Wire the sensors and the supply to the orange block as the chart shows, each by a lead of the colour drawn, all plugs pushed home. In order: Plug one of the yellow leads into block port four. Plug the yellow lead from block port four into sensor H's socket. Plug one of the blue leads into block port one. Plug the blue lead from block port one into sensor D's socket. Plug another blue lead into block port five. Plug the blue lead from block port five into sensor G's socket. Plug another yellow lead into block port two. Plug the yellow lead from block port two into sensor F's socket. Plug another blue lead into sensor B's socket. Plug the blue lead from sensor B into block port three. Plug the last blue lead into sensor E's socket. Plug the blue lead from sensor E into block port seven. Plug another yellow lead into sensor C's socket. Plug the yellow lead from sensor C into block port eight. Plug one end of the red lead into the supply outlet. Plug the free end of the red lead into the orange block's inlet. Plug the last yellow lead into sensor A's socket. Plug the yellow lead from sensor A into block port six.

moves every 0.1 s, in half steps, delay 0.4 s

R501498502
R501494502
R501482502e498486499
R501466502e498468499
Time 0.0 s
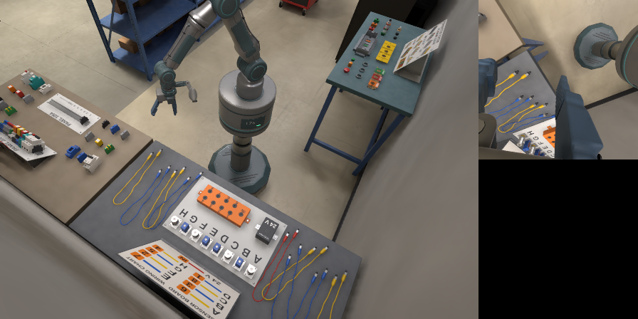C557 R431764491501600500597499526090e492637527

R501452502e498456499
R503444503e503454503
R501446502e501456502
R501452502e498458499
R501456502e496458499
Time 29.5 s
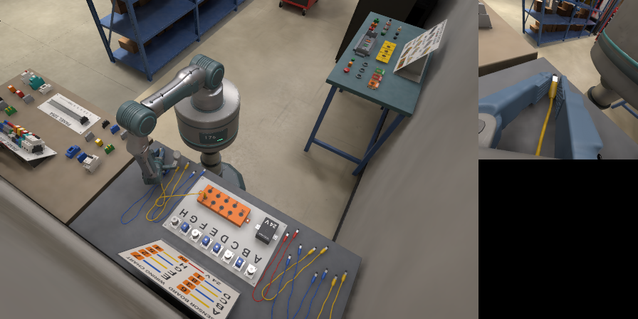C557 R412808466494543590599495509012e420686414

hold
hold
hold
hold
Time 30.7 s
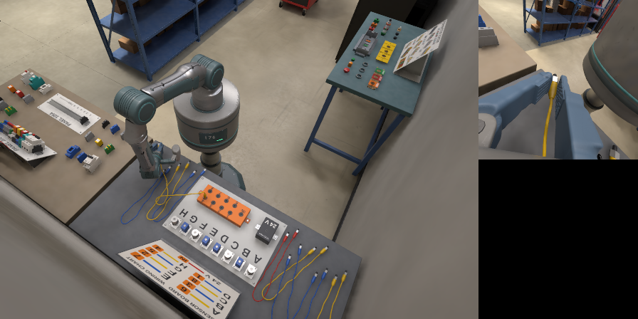C557 R413793463494549587600498508012e423668417

R515454465465518509500
R515456460465516509500
R518460456465514508500
R520462449465514510500
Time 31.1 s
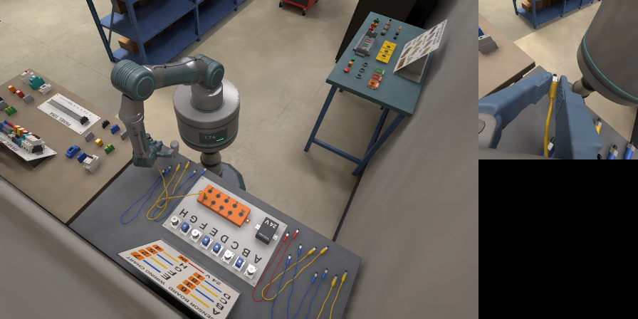C557 R415784457502567574600503494012e426648427

R521466441463512509500
R523472433463510508500
R525478428461510508500
R528486422463510507500
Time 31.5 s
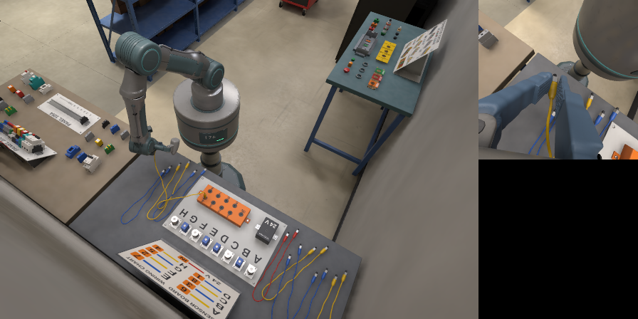C557 R418776448504584555598508482012e433631437

R530490417460510507500
R533496411460510505500
R533498406460510506500
R535498402462510506500
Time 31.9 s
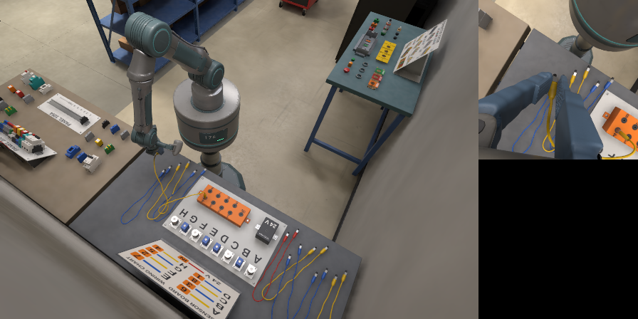C557 R423772433501595531596508473012e441622444

R536498398462508506500
R538498395459508505500
R537498396459508506500
R533498408466508506500
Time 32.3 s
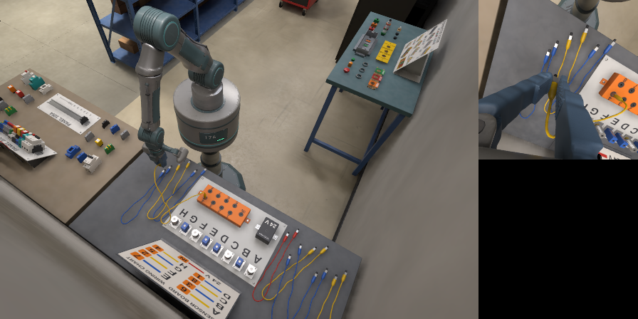C557 R430771413498600505593504464011e448619444

R530498419470506507500
R530498425474506505500
R531500424475508507500
R532508423475508508500
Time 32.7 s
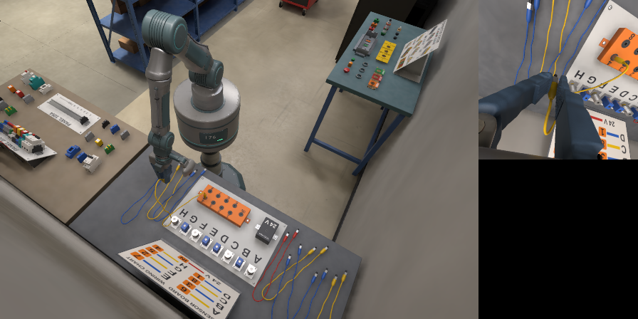C557 R436771392493598479591498459011e454620440

R528526427477508507500
R524542438480508506500
R517556452485510506500
R513564467490508506500
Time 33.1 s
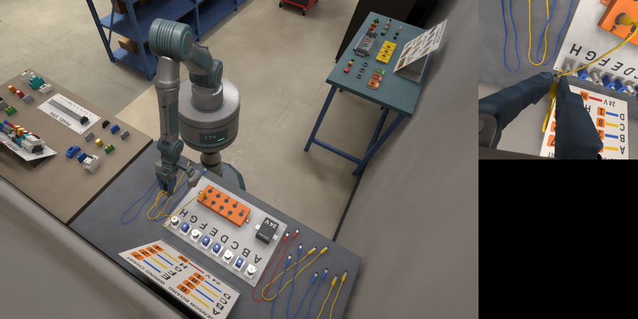C557 R442772376486592463589495454011e459624434

R510560482
R506546491
R504524500500500500500
hold
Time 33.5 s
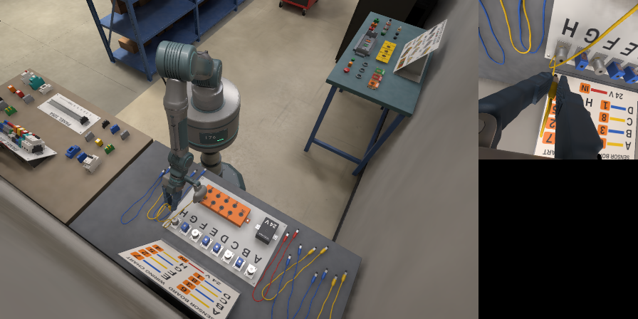C557 R445783365480587455586494449011e463635422

hold
hold
R501508502505500504500
R503518501507500507500
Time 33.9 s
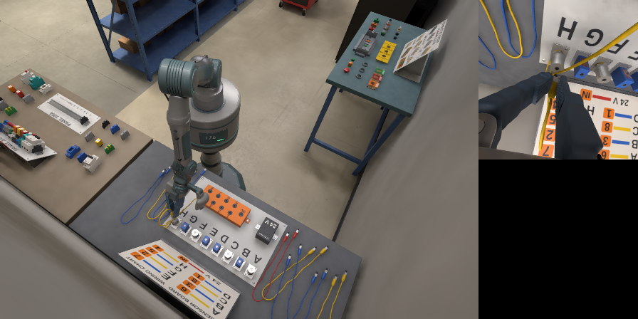C557 R446789364479587455586494449011e463641417

R504518500506500506500
R504512502
R502506503
R500506504
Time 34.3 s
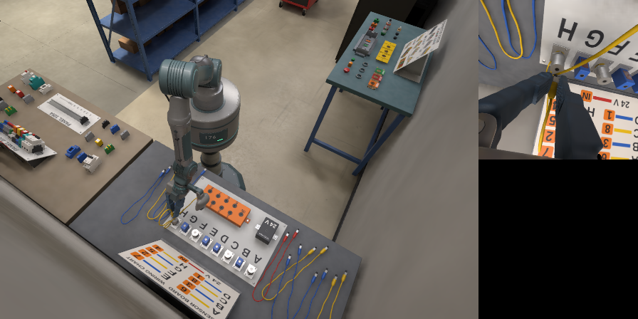C557 R446791364477587457586497448011e464643416

R499506503
R501506502
hold
hold
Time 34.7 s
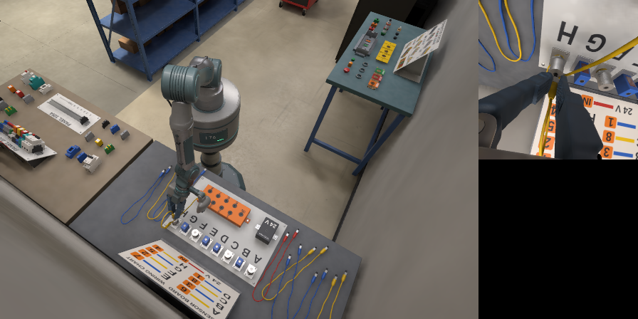C557 R446794364476587458586499448011e464645414

hold
R501506502
R501512502
R501514502
R501514502
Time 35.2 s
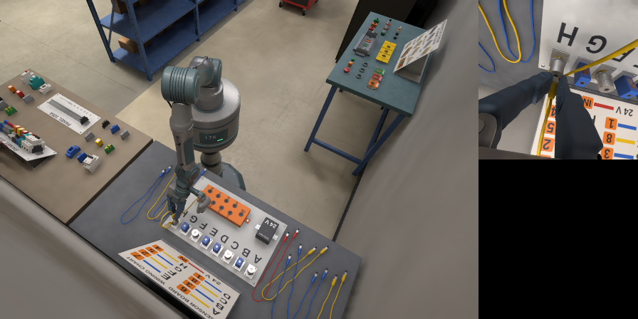C557 R446795364476587458586499448011e464646414

R501518502
R501518502
R501518502
R501514502
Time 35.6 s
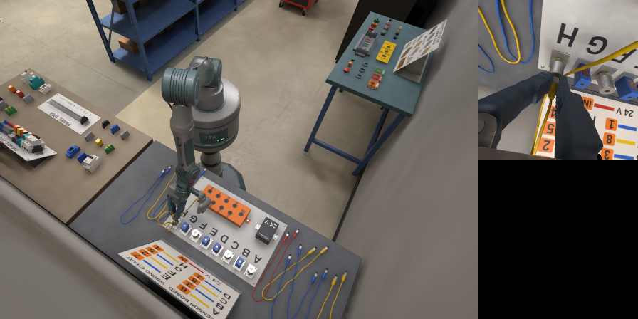C557 R446796364475587457586499448011e465647413

R501510502
R501504502
R501500502
R501498502
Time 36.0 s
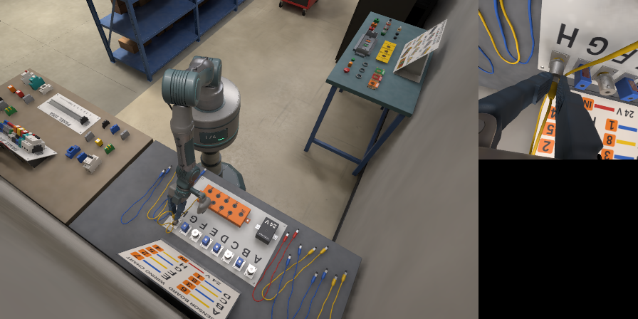C557 R446797364475587457586499448011e465648412

hold
hold
R501498502500500500510
hold
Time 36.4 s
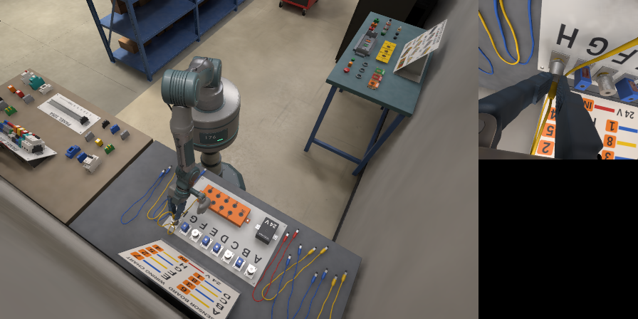C557 R446797364476587458586499448011e464647413

hold
hold
R502496503
R505494504
R509484506498498501500
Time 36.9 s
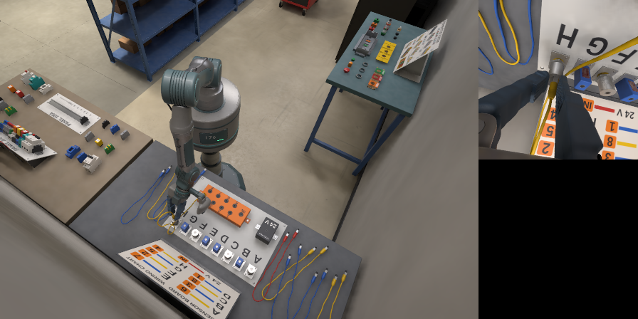C557 R446797364476588458586499448021e464647413

R513470513
R516452523499496498500
R514436531503496493500
R506428534509494488500
R495428535515494482500
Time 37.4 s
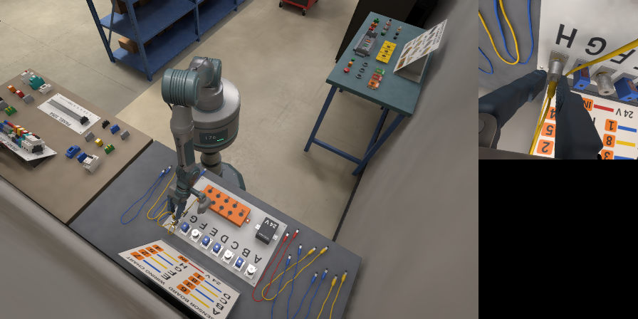C557 R447795364476587457586499449021e465645414

R480438539522494478516
R468448550529496477500
R462462555531496478500
R460476558530498479500
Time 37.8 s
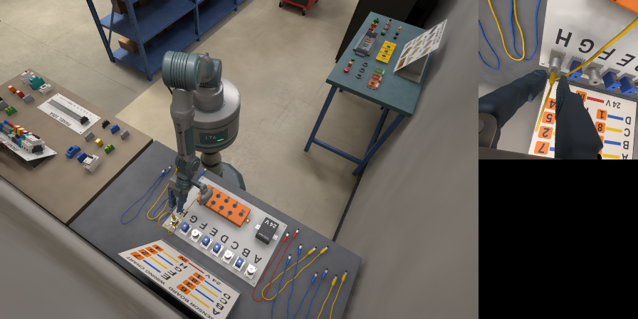C557 R449782370483590460588496452021e463631425

R462488556529498482500
R464494552529498483500
R466496551530496484500
R467496550529496486500
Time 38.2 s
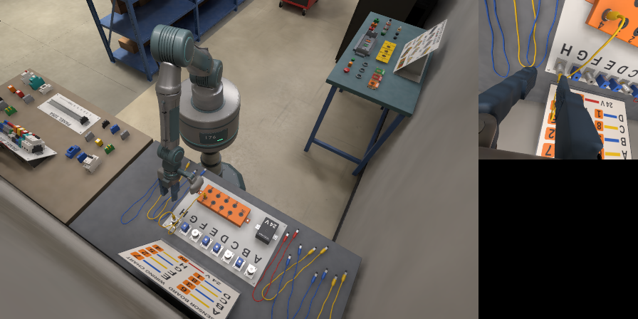C557 R443773379498597477588491453037e455624435

R469498549529496486500
R470500548529496486500
R473502542526498490500
R479502532521498493500
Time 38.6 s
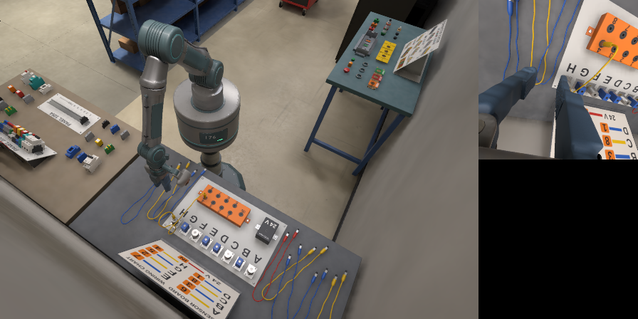C557 R436771389510599497588490453037e447625436

R490502522513498494500
R496500511505498497500
hold
hold
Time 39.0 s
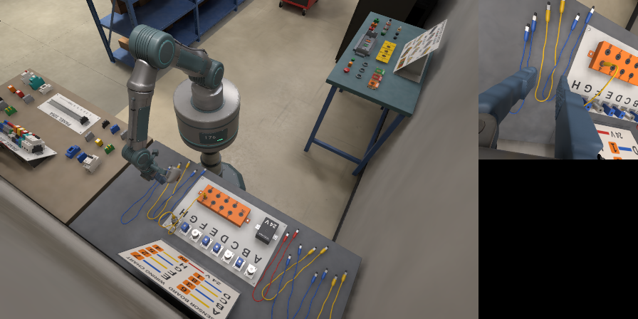C557 R429772398519597516588490453037e441630434

hold
hold
R491500524504504498500
R480502544509506496500
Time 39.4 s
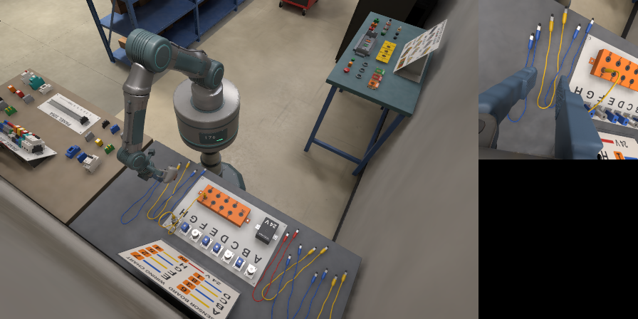C557 R428772399521596520588491454037e440631434

R477508555520504491500
R479512552529498486500
R482520546534492483500
R487524542536490483500
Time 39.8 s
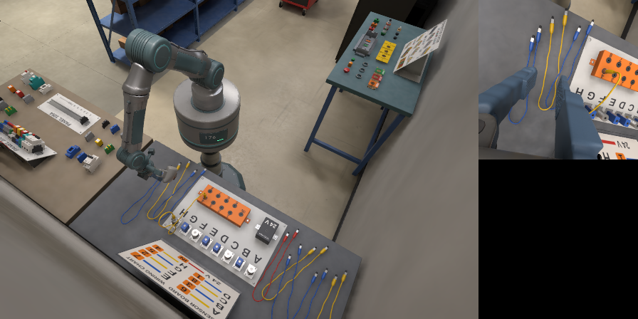C557 R426773403522595522587491452037e438631434

R490528537535488484500
R491530534535488485500
R491532532535488486500
R493536526536488487500
